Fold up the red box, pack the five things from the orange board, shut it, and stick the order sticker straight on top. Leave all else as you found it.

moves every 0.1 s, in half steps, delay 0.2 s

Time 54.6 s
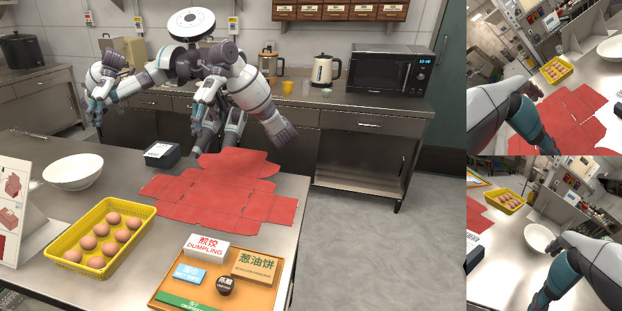C529 R361618552500600500458500409119t521486652i530630654m506630655e306635637 L473605495500600500542500591119t521514652i530370654m506370654e550640546

hold
R500496500 L500496500
R500488500e502490500 L500488500e502486502
R500476500e502478502 L500476502e505474503
R500466502e505468503 L500466502e507462505
R500458502e505462503 L500458502e505456505
R500448500498500500500e506456501 L500450500e503450504
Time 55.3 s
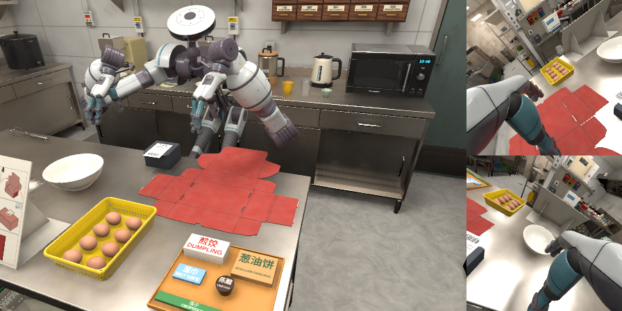C529 R361615551500600500458500409119t521486652i530630654m506630655e306633637 L473601495500600500542500591119t521514652i530370654m506370654e551637546

R500444500e507454497 L500444500498500500500e500446502
R500448500e507456497 L500446500e500450502
R500454500e506456499 L500452500e500452502
R500460500e505460503 L500460500e503458504
R500458500e504460501 L500460500e501458504
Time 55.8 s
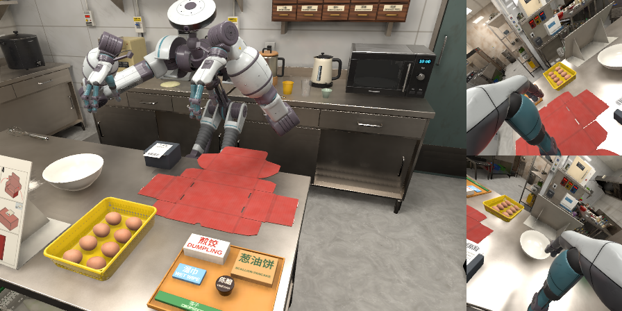C529 R361602552500600499458499409119t521486652i530630654m506630655e308622637 L473588495500600499542501591119t521514652i530370654m506370654e551624546

R500458500e504460501 L500458500e501458504
R500458500e504460501 L500458500e501458504
R500462500e505462503 L500460500e503458506
R500456500e506460501 L500456500e503454506
R500452500e506458501 L500452500e503452504
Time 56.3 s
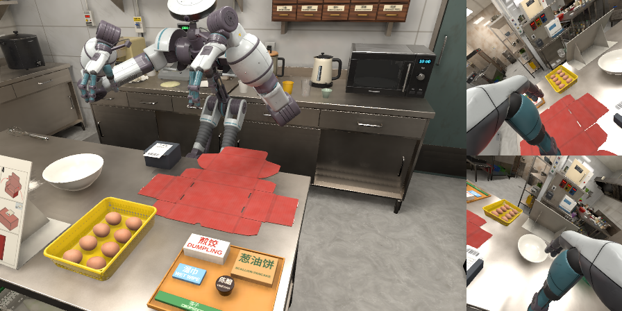C529 R361591552500600499458499409119t521486652i530630654m506630655e309612637 L473578495500600499542501591119t521514652i530370654m506370654e551613547

R502454500e506458501 L500454500e501454506
R500456500e507458503 L500456500e503454506
R500454500e507458503 L500454500e503454506
R500454500e507458505 L500454500e503454506
R500456500e507458507 L500456500e504454509
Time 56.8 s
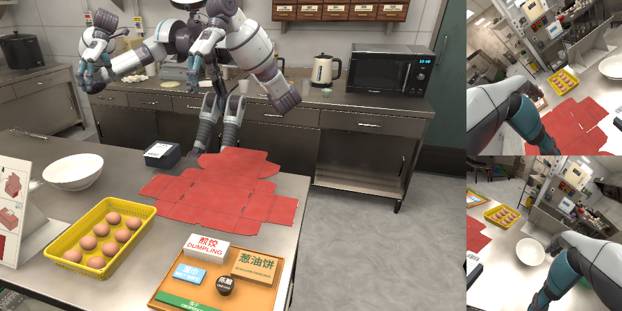C529 R361579552500600499458499409119t521486652i530630654m506630655e311601638 L473566495500600499542501591119t521514652i530370654m506370654e552601548

R500452500e507456507 L500454500e504450509
R500454502e508456509 L500454502e504450511
R500456502e510456510 L500454502e504450511
R500458500e511458512 L500458500e505452513
R500462498e513460514 L500464498e507454517
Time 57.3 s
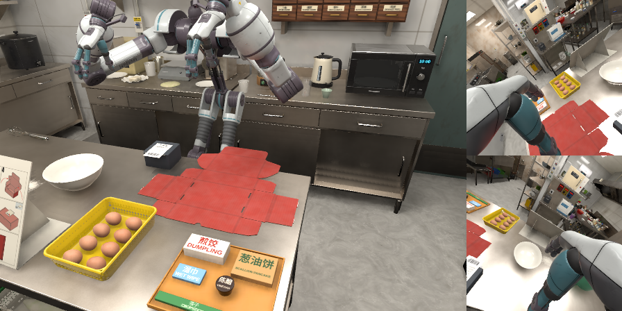C529 R361567552500600499458499409119t521486652i530630654m506630655e313590639 L473554496500600499542501591119t521514652i530370654m506370654e552588550

R500476498e514468520 L500476498e510460522
Re513484516 Le509474517
R500502500502500500500 L500502498502500500500
R500508500
hold
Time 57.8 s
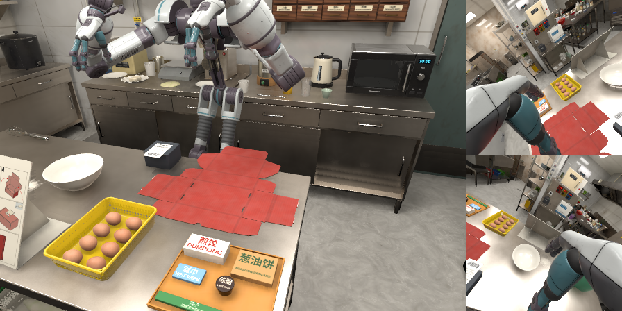C529 R361560552500600499458499409119t521486652i530630654m506630655e316581643 L473547495500600499542501591119t521514652i530370654m506370654e554577554

hold
hold
hold
B500501500
B500503500
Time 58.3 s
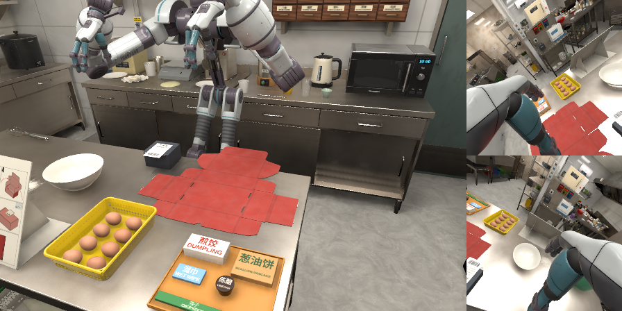C529 R361562552500600500458500409119t521486652i530630654m506630655e316582643 L473548495500600500542500591119t521514652i530370654m506370654e554577554

B500506501
R502498498 B499510501
B499513501
B499515501
B499517502
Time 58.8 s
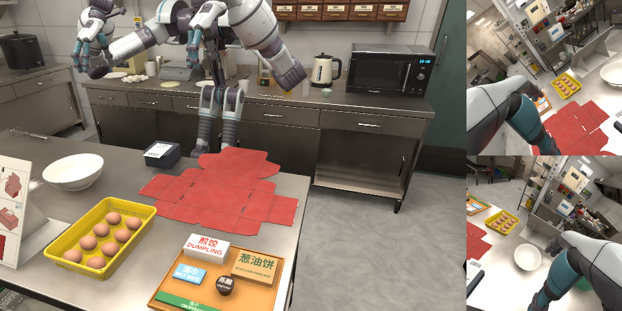C529 R363562551501600500458500409119t521486652i530630654m506630655e318581642 L475548494500600500542500591119t521514652i530370654m506370654e556577554

B498520502
B498522502
B498525503
B498527503
B498530503
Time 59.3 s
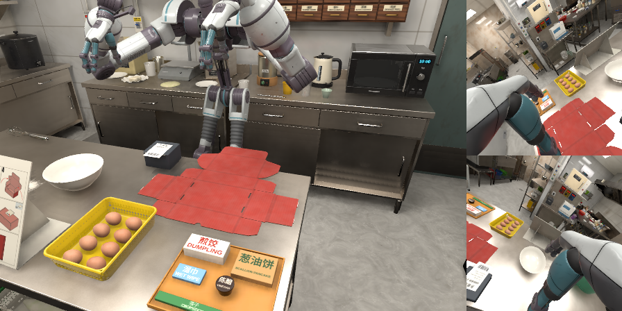C529 R374562546501600500459500409119t521486652i530630654m506630655e327581638 L486548491500600500542500591119t521514652i530370654m506370654e566577551

B497531503
B497533504
B497535504
B498537504
B497538503
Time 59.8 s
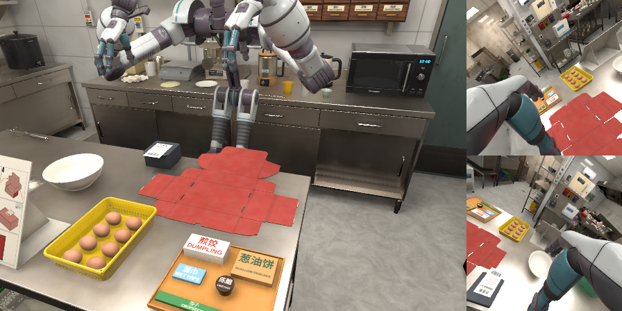C529 R391562540501600500460500408119t521486652i530630654m506630655e342581631 L504548486500600500540500591119t521514652i530370654m506370654e582577547

B497539504
B497540504
B497541504
B497542504
B496542504
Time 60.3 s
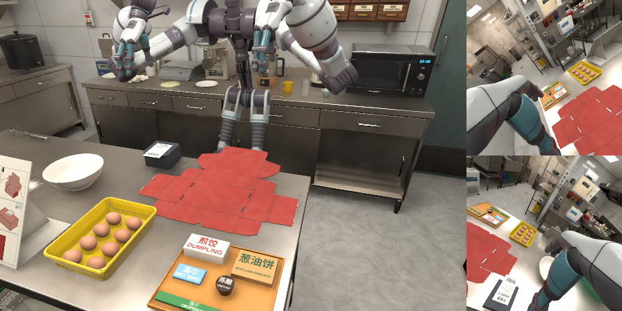C529 R410562533500600500461500408119t521486652i530630654m506630655e362581622 L523548480500600500539500592119t521514652i530370654m506370654e602577542

B496542505
B497542505
B497542505
B497542504
B497542504
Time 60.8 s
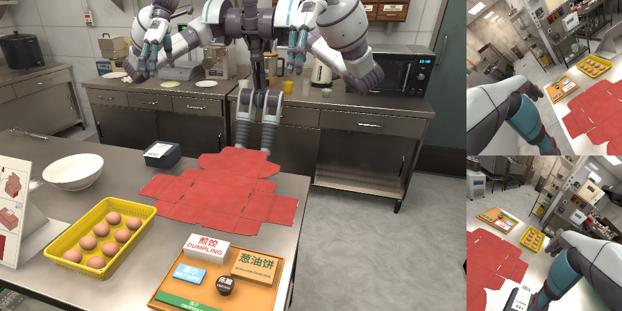C529 R435561524500600500463500407119t521486652i530630654m506630655e383581613 L550548473500600500538500593119t521514652i530370654m506370654e625577537

B497541504
B497540504
B497539504
B497538504
B497537504
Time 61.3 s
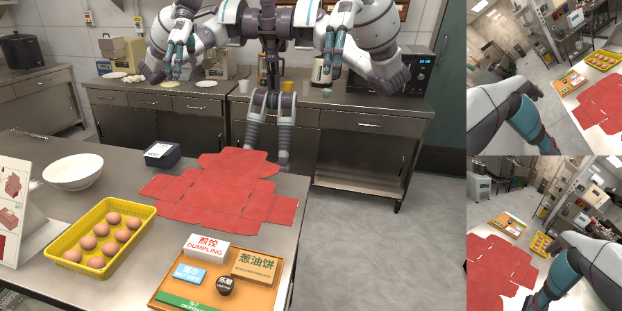C529 R457561516500600500464500407119t521486652i530630654m506630655e404581605 L573548467500600500536500593119t521514652i530370654m506370654e647577532

B497535503
L500500500 B497533503
B497531503
B498529503
B498527503
